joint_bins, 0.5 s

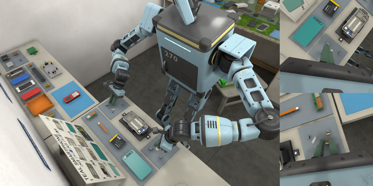R joints 44 43 -55 120 -157 85 64, 448 -216 871, 50 -4 -86, -8 -100 0, 18. L joints 97 59 -100 110 -93 47 -12, 478 214 955, 25 -43 -87, -88 -48 -1, 0. Torso joints 495. Base. Camera 810 514 1845, -42 -51 -75, -74 67 -4

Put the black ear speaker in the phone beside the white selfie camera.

135 131 126 133 135 133 130 24 128 128 128 128 128 128 128 0 128 128 128 128
